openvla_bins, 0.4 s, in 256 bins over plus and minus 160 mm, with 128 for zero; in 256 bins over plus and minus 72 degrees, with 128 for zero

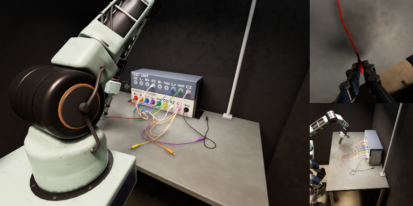R -259 61 788, -29 94 17, 60 32 -73, 11. Base. Camera 444, 3 -92 -39

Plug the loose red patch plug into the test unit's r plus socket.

150 91 137 126 177 148 0 128 128 128
